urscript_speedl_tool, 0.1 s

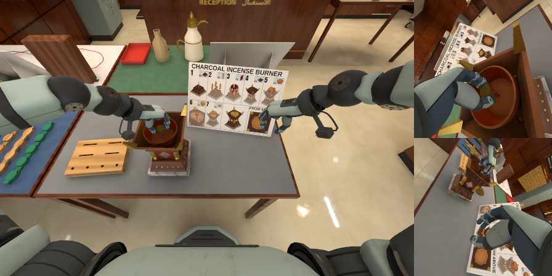R 193 388 302, 1 100 -1, -86 1 51, 26, tips 13 20 104, 20 58 105, 6 58 105, -8 34 55. L -161 445 344, 0 100 1, -79 0 -62, 20, tips 12 -22 104, 20 -56 105, 5 -55 105, -8 -36 47. Base. Head 0 55. Camera 657, 0 82 57, 100 0 0

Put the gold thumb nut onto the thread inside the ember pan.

speedl(in_tool([0.000, 0.000, 0.000, 0.00, 0.00, 0.00]), a=5) # right
rq_move(173) # right
set_thumb([0.000, 0.000, 0.000]) # right
set_index([0.000, 0.000, 0.000]) # right
set_middle([0.000, 0.000, 0.000]) # right
set_ring([0.000, 0.000, 0.000]) # right
speedl(in_tool([-0.002, 0.002, 0.001, 0.00, 0.00, 0.00]), a=5) # left
rq_move(237) # left
set_thumb([0.000, 0.000, 0.000]) # left
set_index([0.000, 0.000, 0.000]) # left
set_middle([0.000, 0.000, 0.000]) # left
set_ring([0.000, 0.000, 0.000]) # left
set_base([0.000, 0.000, 0.00])
set_head([0.00, 0.00])
